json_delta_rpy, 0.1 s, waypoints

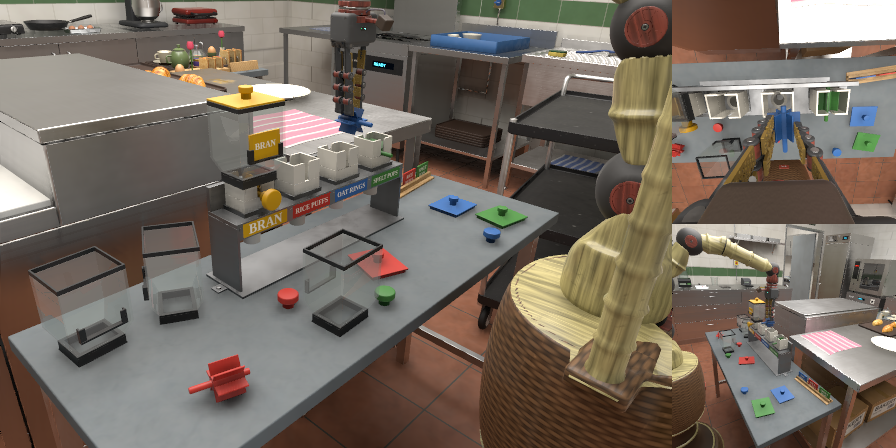R 619 11 321, -2 0 -100, 7 -100 0, 30. Base. Camera -149 815 566, 64 -64 -43, -70 -72 3

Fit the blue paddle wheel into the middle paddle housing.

{"arm": {"position": {"x": 22.4, "y": 13.6, "z": -19.9}, "rotation": {"roll": 0.4, "pitch": -0.3, "yaw": -0.5}, "grip": 0.20}, "base": {"forward": 0.7, "left": 0.7, "turn_left": 0.0}}
